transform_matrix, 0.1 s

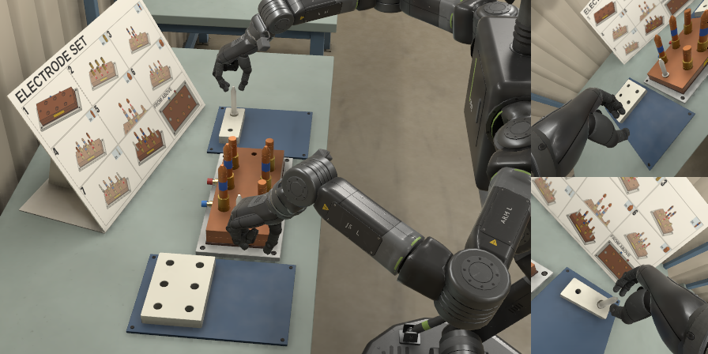R 612 -321 111, 0 0 -100, 100 0 0, 22, tips 15 28 124, 24 65 125, 6 65 125, -10 41 66, -21 39 60. L 482 322 178, 0 0 -100, -94 34 0, 26, tips 15 -26 125, 23 -67 125, 6 -68 125, -10 -40 66, -22 -39 59. Base. Camera 359 1396 1192, 8 -78 -62, -99 -10 0
right matrix: 0.003 1.000 -0.004 0.612 1.000 -0.003 -0.003 -0.321 -0.003 -0.004 -1.000 0.111; gripper: 0.022; thumb: 0.015 0.028 0.124; index: 0.024 0.065 0.125; middle: 0.006 0.065 0.125; ring: -0.010 0.041 0.066; little: -0.021 0.039 0.060
left matrix: -0.343 -0.939 -0.001 0.482 -0.939 0.343 0.000 0.322 0.001 0.001 -1.000 0.178; gripper: 0.026; thumb: 0.015 -0.026 0.125; index: 0.023 -0.067 0.125; middle: 0.006 -0.068 0.125; ring: -0.010 -0.040 0.066; little: -0.022 -0.039 0.059
base: 0.000 0.000 0.000

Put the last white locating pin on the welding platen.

right matrix: 0.003 1.000 -0.003 0.613 1.000 -0.003 -0.002 -0.322 -0.002 -0.003 -1.000 0.090; thumb: 0.015 0.029 0.125; index: 0.024 0.064 0.125
left matrix: -0.343 -0.939 -0.001 0.482 -0.939 0.343 0.000 0.322 0.001 0.001 -1.000 0.179; thumb: 0.015 -0.026 0.124; ring: -0.010 -0.040 0.065; little: -0.021 -0.039 0.059
